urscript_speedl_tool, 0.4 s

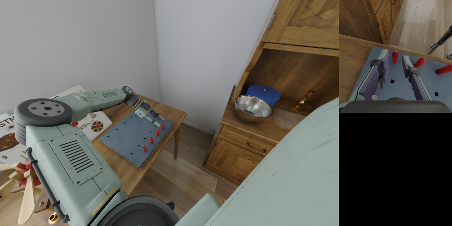R -65 511 470, 71 67 -20, -28 0 -96, 28. Base. Head -35 43. Camera 597, 0 68 73, 100 0 0

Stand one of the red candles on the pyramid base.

speedl(in_tool([0.000, -0.001, 0.069, 0.00, 0.00, 0.00]), a=5)
rq_move(197)
set_base([0.000, 0.000, 0.000])
set_head([0.00, 0.00])
